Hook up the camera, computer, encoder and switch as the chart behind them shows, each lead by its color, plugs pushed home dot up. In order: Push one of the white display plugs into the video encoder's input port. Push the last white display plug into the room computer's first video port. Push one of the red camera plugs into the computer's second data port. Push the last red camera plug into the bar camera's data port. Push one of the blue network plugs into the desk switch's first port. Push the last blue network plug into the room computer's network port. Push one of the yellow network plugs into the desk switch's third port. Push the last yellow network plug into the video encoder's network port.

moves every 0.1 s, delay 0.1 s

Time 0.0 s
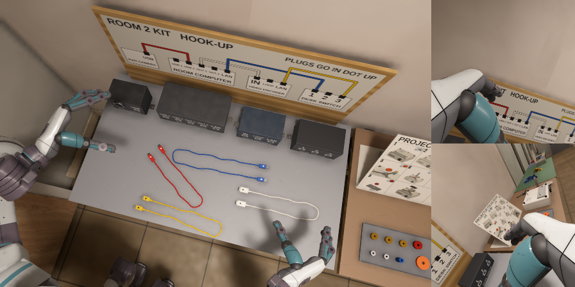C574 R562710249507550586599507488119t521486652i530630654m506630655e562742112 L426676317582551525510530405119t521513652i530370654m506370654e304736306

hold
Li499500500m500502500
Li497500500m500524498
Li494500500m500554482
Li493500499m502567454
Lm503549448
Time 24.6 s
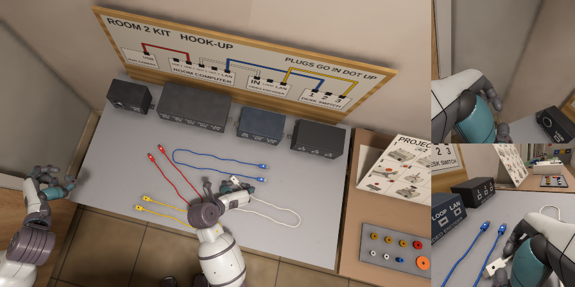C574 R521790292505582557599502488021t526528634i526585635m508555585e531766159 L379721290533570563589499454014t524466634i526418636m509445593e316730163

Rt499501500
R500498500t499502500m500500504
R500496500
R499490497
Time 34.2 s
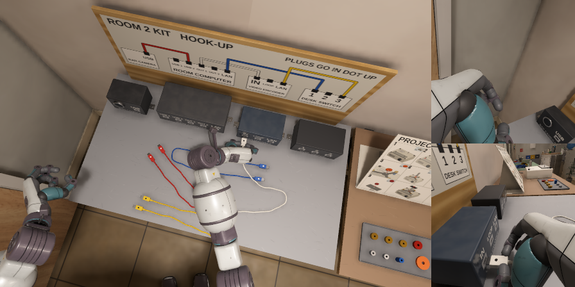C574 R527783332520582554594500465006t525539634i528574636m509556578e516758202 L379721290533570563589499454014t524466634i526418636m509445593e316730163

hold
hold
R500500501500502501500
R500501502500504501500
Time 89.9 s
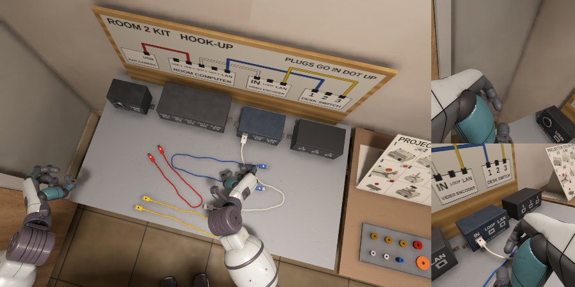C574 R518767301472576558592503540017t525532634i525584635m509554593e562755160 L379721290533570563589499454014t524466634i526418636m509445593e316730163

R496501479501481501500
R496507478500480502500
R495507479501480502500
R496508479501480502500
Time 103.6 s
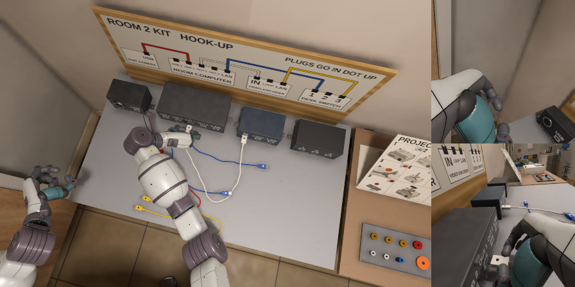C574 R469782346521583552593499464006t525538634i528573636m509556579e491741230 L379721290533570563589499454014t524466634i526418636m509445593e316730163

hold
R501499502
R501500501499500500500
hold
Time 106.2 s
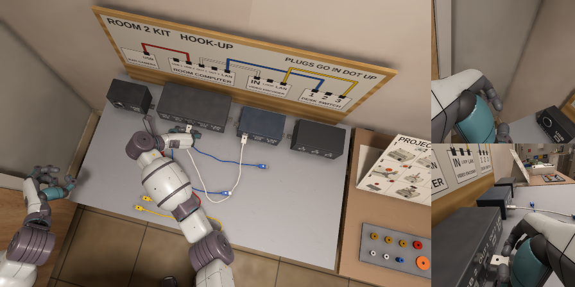C574 R470782347518581556596499471006t526538634i528573636m509556579e496743229 L379721290533570563589499454014t524466634i526418636m509445593e316730163

R501500505
R501499505
hold
hold
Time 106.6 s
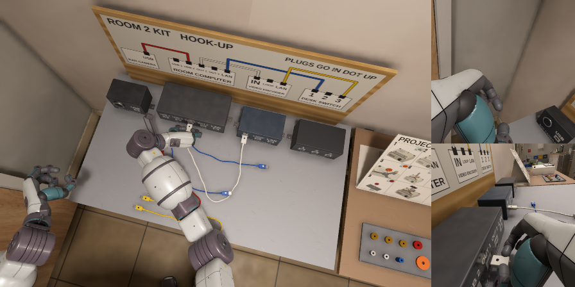C574 R470782348518581556596499471006t525538633i528573636m509556579e495742230 L379721290533570563589499454014t524466634i526418636m509445593e316730163

hold
hold
hold
hold
R501502504
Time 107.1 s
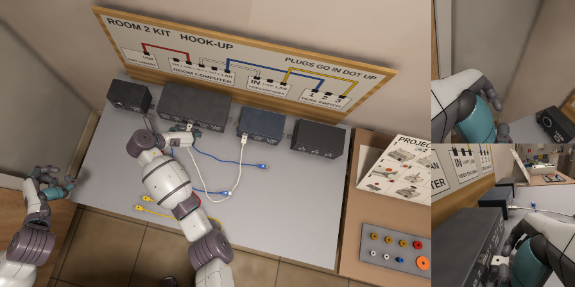C574 R470782348518581556596499471006t525538633i528573636m509556579e495742230 L379721290533570564589499454014t524466634i526418636m509445593e316730163

R501502506
R501502507
R502502507
R502502508
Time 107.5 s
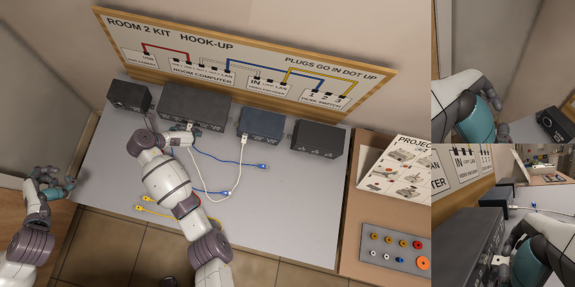C574 R470782349518581556596499471006t525538633i528573636m509556579e495742230 L379721290533570564589499454014t524466634i526418636m509445593e316730163

R502502510
R502502510
R502501508
R502501509t503525487
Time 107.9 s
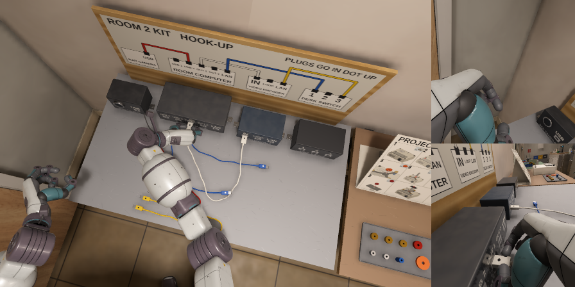C574 R470782350518581556596499471006t524538633i528573636m509556579e495741231 L379721290533570564589499454014t524466634i526418636m509445593e316730163

R503501511
hold
hold
hold
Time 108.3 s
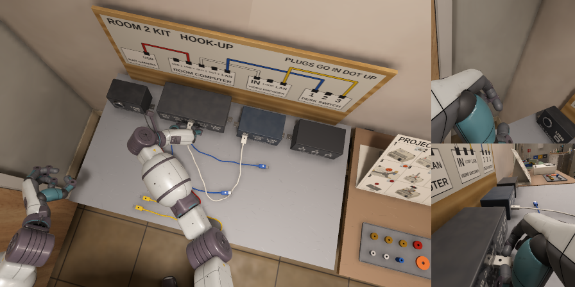C574 R470782351518580557596499471006t522539633i527574636m509556579e494740232 L379721289533570564589499454014t524466634i526418636m509445593e316730163

R502502506
R501502503e504498502
R500502500
R500502498
hold
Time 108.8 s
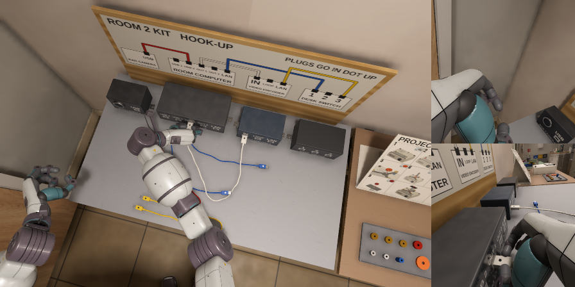C574 R470782351518580557596499471006t522539633i528574636m509556579e495740232 L379721290533570564589499454014t524466634i526418636m509445593e316730163

hold
hold
hold
R500500500500500500500
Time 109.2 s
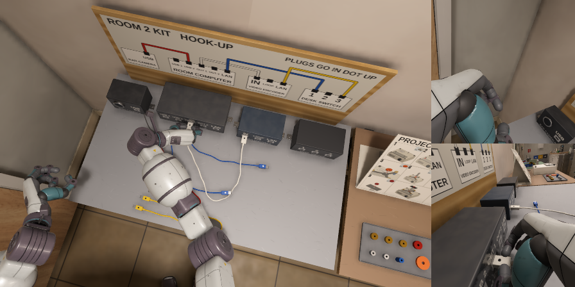C574 R470782350518580557596499471006t523538633i528573636m509556579e495741232 L379721290533570563589499454014t524466634i526418636m509445593e316730163

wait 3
Rt503522490i503479487
Rt501510496i501490495
Rt500499500i500499500
Ri500501500
hold
Rt500499500i500501500
Rt500497500i500502500
Rt501494501i500506499m500499503
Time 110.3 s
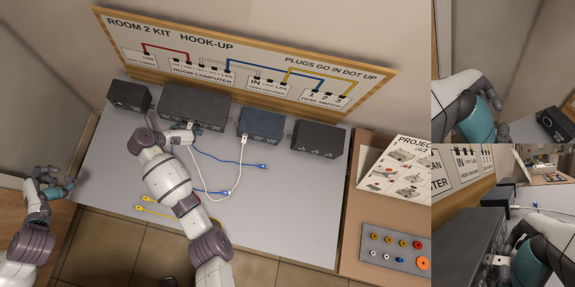C574 R470782350518580557596499471009t523537633i528575637m509556579e495741232 L379721290533570563589499454014t524466634i526418636m509445593e316730163

Rt501495500i499507498m500498508
Rt501499500i499504499m500498509
Rt501503500m500499509 L501500500
R500495498t500504500i499499500m500500506 L509500501
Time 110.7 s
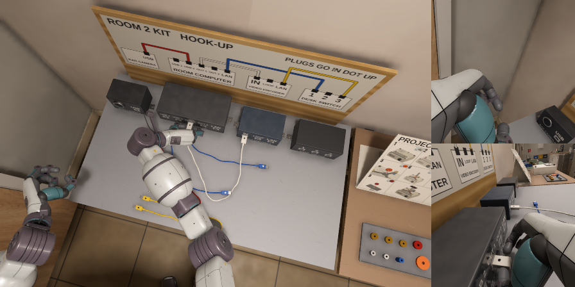C574 R470782350518580557596499471016t524531633i527582635m509554586e495741232 L379721290533570563589499454014t524466634i526418636m509445593e316730163

R500489494499499500500t500501500m500501505 L520501503
R504481490500497500500t500503500i500497500 L534502505e526518525
R511475486501495500500t500501499i500498499 L545503507500499500500e534521532
R521472481501491500500t501508497i501492497m500500498 L550502508e540521536
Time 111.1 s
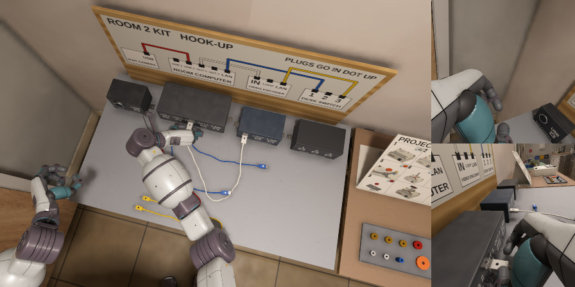C574 R471777348517580557596499473013t524535634i526581635m509554592e498742230 L387722291533570563589499454014t524466634i526418636m509445593e322735169

R530468479502487501500t500501500i500499500m499500500 L551501508500499500500e542519535
R536470476502484501500t500501500i500498500 L543503506e537515528
R539469476502483501500t500507498i501493498m500500498 L533501504e529510521
R539469476502482500500t500500501i500502501m500500501 L519501502e517505512
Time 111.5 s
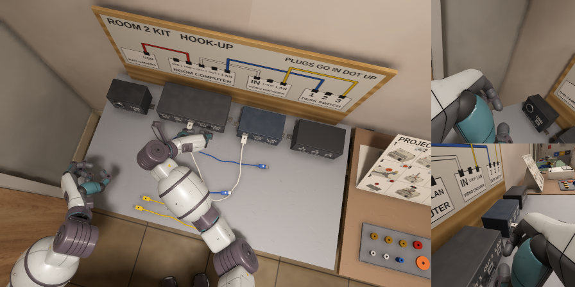C574 R482765340506579561600501490007t524538633i526577635m508555592e519748221 L407722295532570564590499456014t524466634i526418636m509445593e338743183

R538469476502482500500t500499501 Le507501505
R538469476502483501500m500500502 L500500500500500500500
R538468477502483501500e566487469
R539469477502483501500e568481468 L500500500
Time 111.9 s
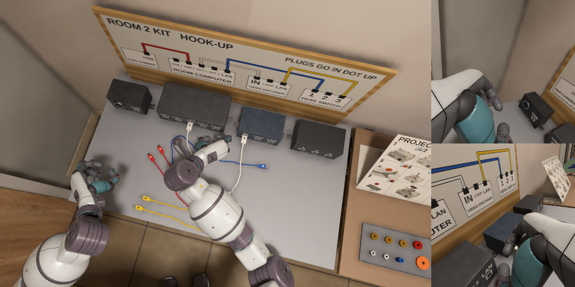C574 R497751330489577563599501516007t524539633i527578635m508554593e547748209 L412723295532570564590499456014t524466634i526418636m509445593e342744186

R539469477502483502500e567476466
R539471477502483502500e566471463
R538469478502482502500
R538470478502482502500
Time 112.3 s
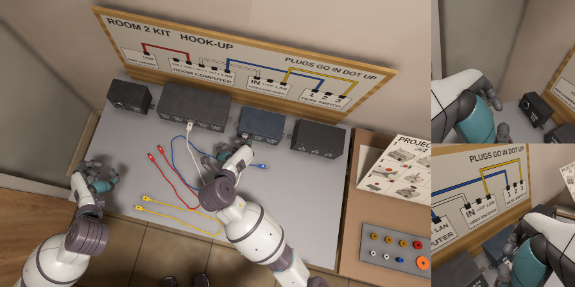C574 R515736319470574561591502542008t524538633i527578635m508554593e582734191 L412723295532570564589499455014t524466634i526418636m509445593e342744186

R537471479502483502500
R531475482501486502500
R524480487501489502500
R514489493501494501500e523472483
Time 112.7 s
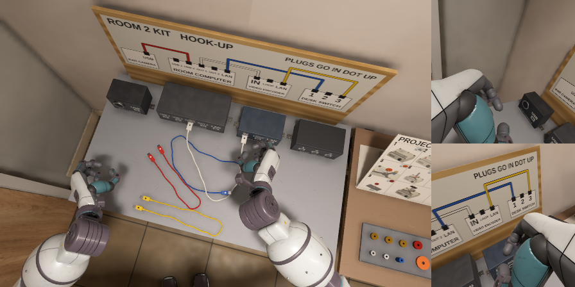C574 R529724311455571554579503562008t524538633i527578635m508554593e603716177 L412722295532570564589499455014t524466634i526418636m509445593e342744186

Re510487494
hold
R500501501
R501499501500500500500
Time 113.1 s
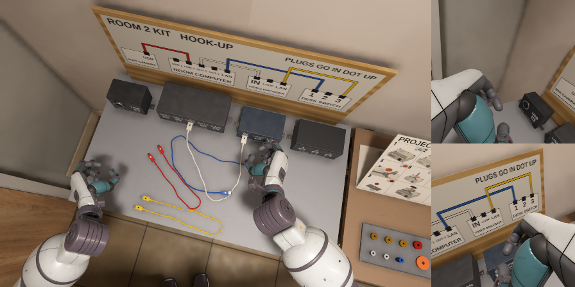C574 R531723310453570553576503564008t524538633i526579635m508554593e606712175 L412723295532570564590499456014t524466634i526418636m509445593e342744186

R501500500
B499499502
B495495509
B489487521
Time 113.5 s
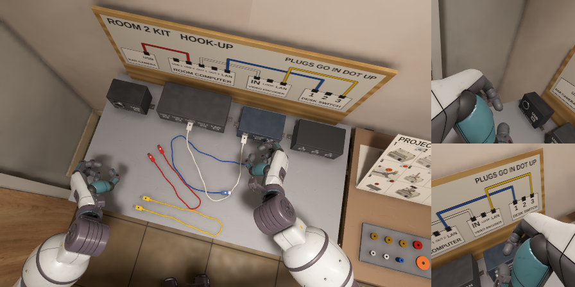C574 R531722310453570553576503565008t524538633i526579635m508554593e606712175 L412723295532570564590499456014t524466634i526418636m509445593e342744185

B482480533
B476473543
B471468551
B469465556
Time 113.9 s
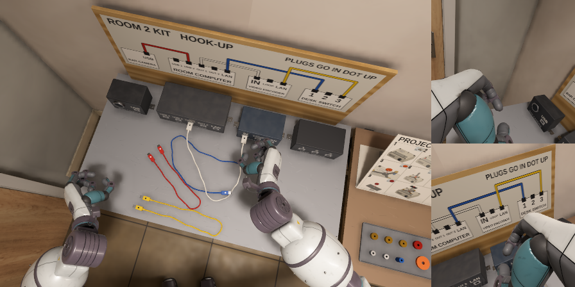C574 R523723310448571548569503572008t524538633i526579635m508554593e614712186 L406723283525570567594499465014t524466634i526418636m509445593e351744163

B469464558
B470465557
B472468553
B475472546
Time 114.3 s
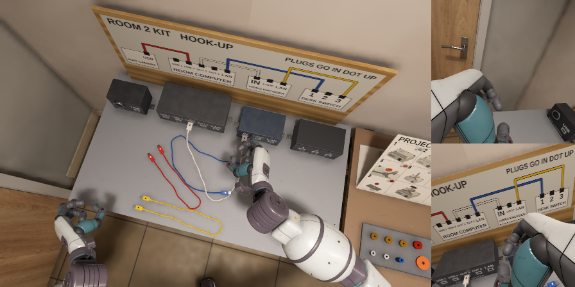C574 R512722308440571538556503583008t524538633i527579635m508554593e621712201 L401723262514570570598499482014t524466634i526418636m509445593e366744134

B480477537
B486484526
B493492513
hold
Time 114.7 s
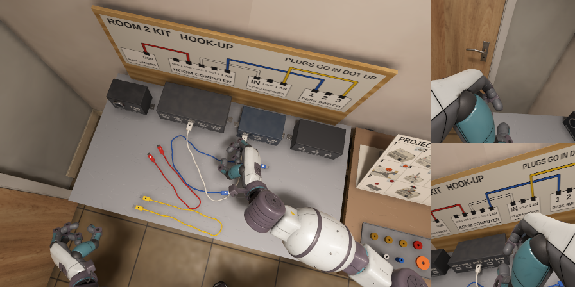C574 R506722306437570533548503588008t524538633i527579635m508554593e624712208 L400722250507570571600500491014t524466634i526418636m509445593e374744123

hold
hold
hold
hold
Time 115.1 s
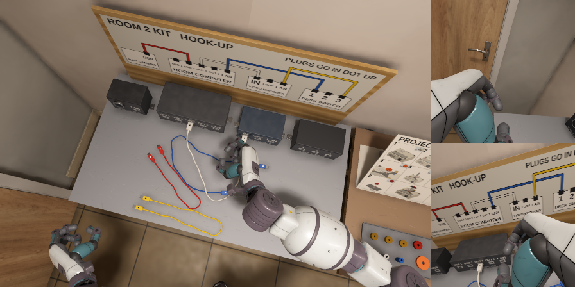C574 R505723307437571532548503588008t524538633i527579635m508554593e624712209 L399723250507570571600499492014t524466634i526418636m509445593e375744122

hold
hold
hold
R491507502498503497500
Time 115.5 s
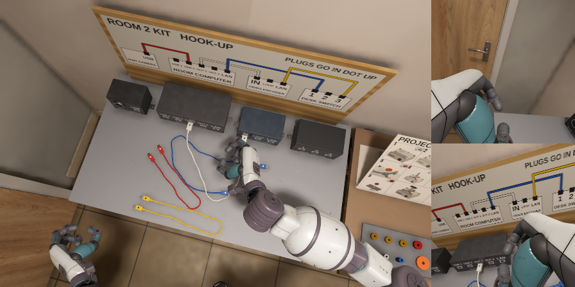C574 R506722307437570532548503588008t524538633i526579635m508554593e624712209 L400723250506570571600499492014t524466634i526418636m509445593e375744122

R483516503496505495500
R472524505495508492500
R464530506493510490500e440535530
R459533507492512488500e431534533
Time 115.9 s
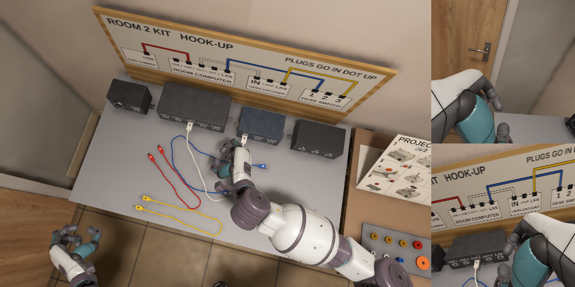C574 R498731308446577532555504583008t524538633i526579635m508554593e607724218 L400723249506570571600500492014t524466634i526418636m509445593e375744122

R458533507492512488500e427529530
R458534507492512488500e426524526
R458534507491512488500e427518523
R459535507490512489500e428514520
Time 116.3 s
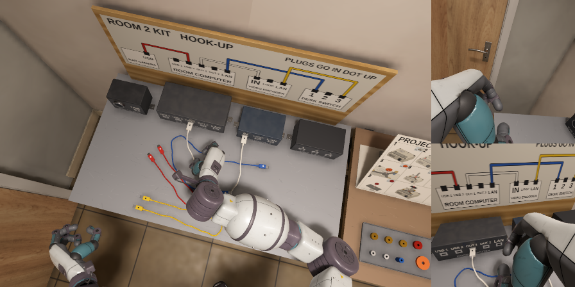C574 R483743310463588530567503574008t524538633i526579635m508554593e584733227 L400722250506570571600500492014t524466634i526418636m509445593e375744122

R459534507490511490500e429510517
R459535508489511490500e429506514
R460533508489511491500e431501512
R466528506491510493500e442497509
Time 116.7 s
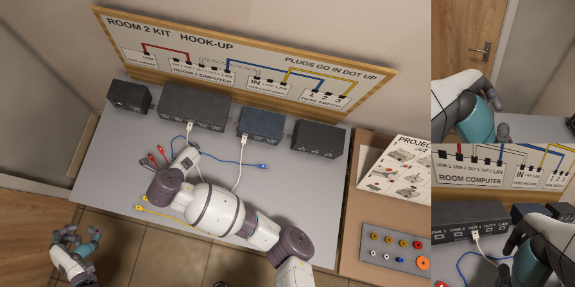C574 R466759313481596520579502562008t524538633i526579635m508554593e554737234 L400723250506570571600499492014t524466634i526418636m509445593e375744122

R474523505494508494500e451501501
R479518506495506495500e445511485
R480518505494506495500e439515475
R479519504495506495500e444506481
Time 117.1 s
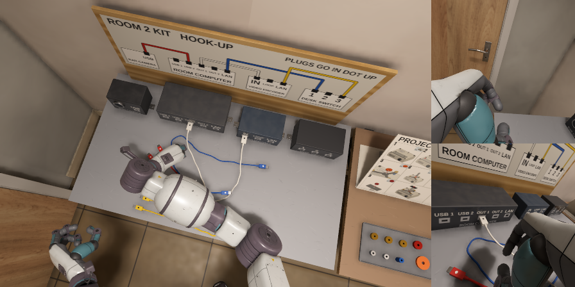C574 R454769315492599510586501551008t524538633i526579635m508554593e530738233 L400723250506570571600499492014t524466634i526418636m509445593e375744122

R484516503497505496500e462499491
R492507502
R500502501
hold
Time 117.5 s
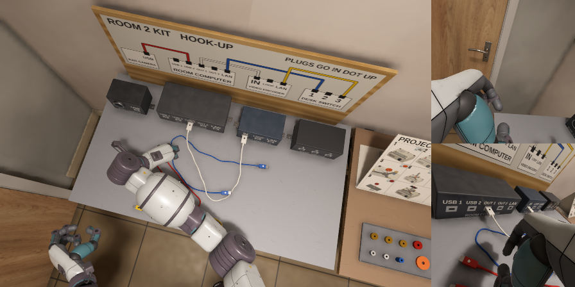C574 R447775315498600504589500546008t524538633i526579635m508554593e513739228 L399723250506570571600499492014t524466634i526418636m509445593e375744122

hold
R500499500500500500500
R499501501
R497506503499500500500
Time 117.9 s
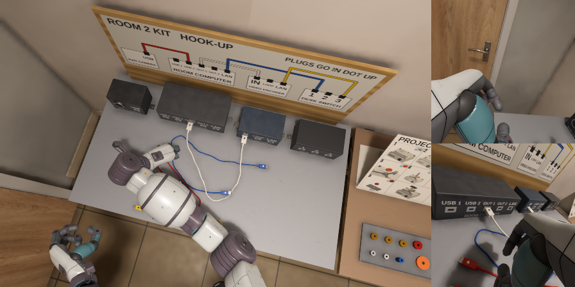C574 R448775315498600505589500546008t524538633i526579635m508554593e513739228 L400723249506570571600499492014t524466634i526418636m509445593e375744122

R496511506499499501500
R493516509499499501500
R492520510499499501500
R492521509499499500500
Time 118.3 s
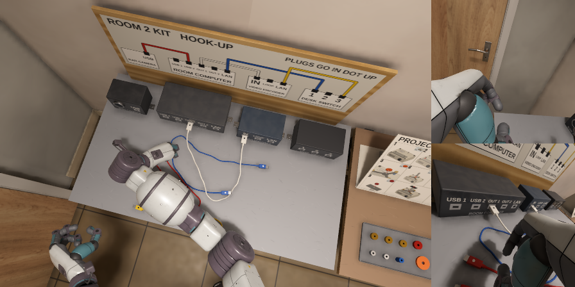C574 R446780317497600503589501546008t524538633i526579635m508554593e511738228 L400723249506570571600499492014t524466634i526418636m509445593e375744122

R494519507499499500500
R496516505
R498513503
R499511502
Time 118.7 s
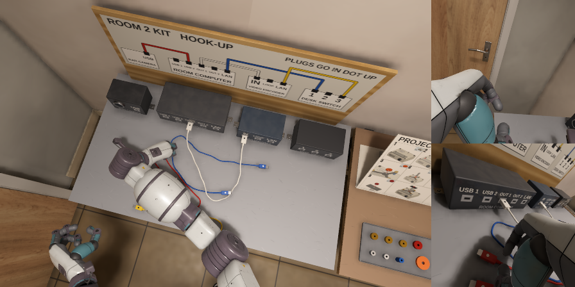C574 R443788320497600501588502547008t524538633i526579635m508554593e506737229 L400723250506570571600499492014t524466634i526418636m509445593e375744122

R499508502
hold
hold
R500504500
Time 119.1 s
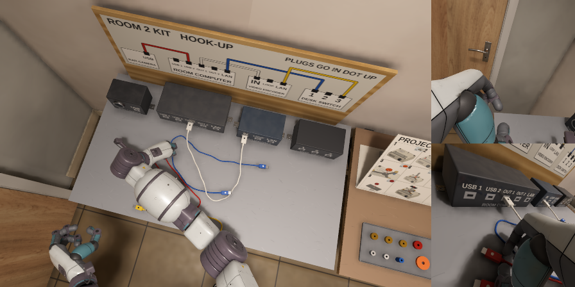C574 R443790321496600502588503547007t524539633i526579635m508554593e506736229 L400723249506570571600499492014t524466634i526418636m509445593e375744122

hold
Rt500498501
R500503500
R500502500t501503501i500498500
Rt500505501i500495500
hold
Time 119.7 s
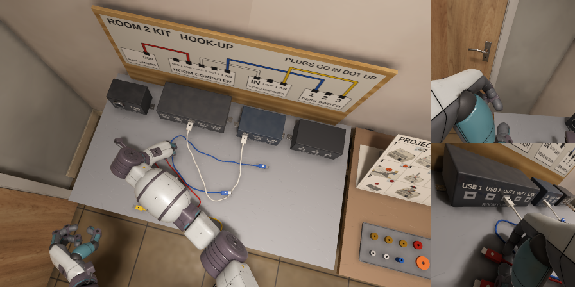C574 R442790321496600501588503548004t524541633i526577636m508554593e506736229 L400723249506570571600499492014t524466634i526418636m509445593e375744122

Rt500503500i500495500
Rt500503500i500495500
Ri501495500
R501502500t500503500i500495500
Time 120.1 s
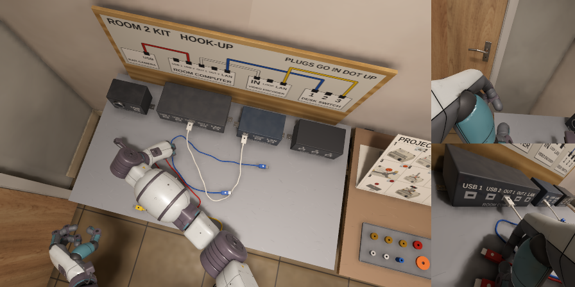C574 R442790321496600501588503548000t524544633i527571636m508554593e505736229 L400723249506570571600499492014t524466634i526418636m509445593e375744122

Rt501504500i501495500
Rt500504500
Rt500504500i500497500
Rt500501499i500497499
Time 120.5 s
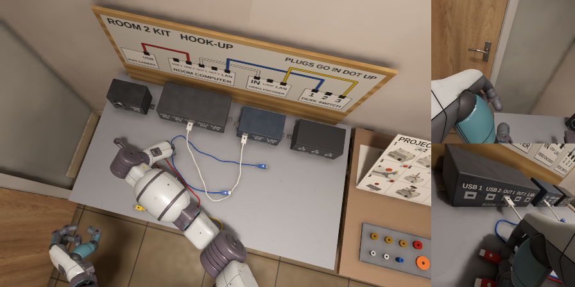C574 R442790321496600502588503547000t524547634i528567636m508554593e505736229 L400723249506570571600499492014t524466634i526418636m509445593e375744122

Rt501504498i501495497m500500497
Rm500499496
Ri501495497
Rm500500496
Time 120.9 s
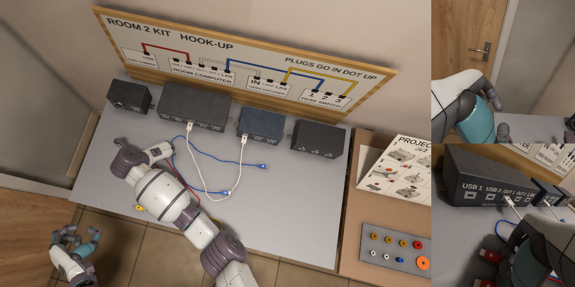C574 R442790321496600502588502548000t524547634i528566636m508554590e505736229 L400723249506570571600499492014t524466634i526418636m509445593e375744122

Rt501506497i501494497m500500496
hold
R501501500t501507497i501493497m500500496
R501496500i501493496
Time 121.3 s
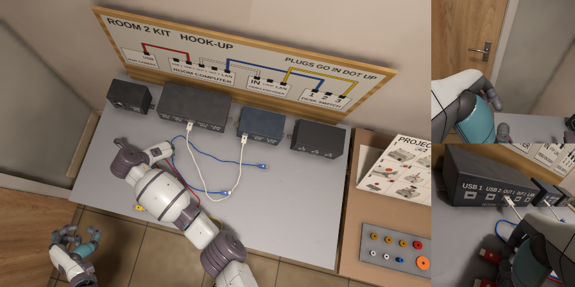C574 R442790321496600502588502548000t524547634i528566636m509554586e505736229 L400723249506570571600499492014t524466634i526418636m509445593e375744122

R501490500t501508496i501492496m500501497 L500500500500499500500
R501483501500502500500i502492495m500501499
R502479502500504500500t502509495i502491495
R503478504500507500500t502510495
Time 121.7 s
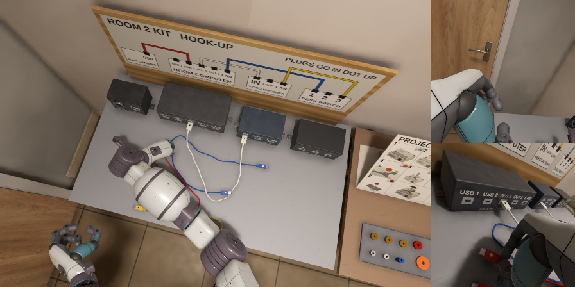C574 R443785322496600502589502546000t524547634i528566636m509555583e506736229 L400722250506570571600499492014t524466634i526418636m509445593e375744122

R505479506500511499500e492488511
R506480508500514499500t502511495i502490494e488485512
R507480511500516499500e479486505
R508479512501517500500t501512494i501488493m500500499e463488493 L501500500
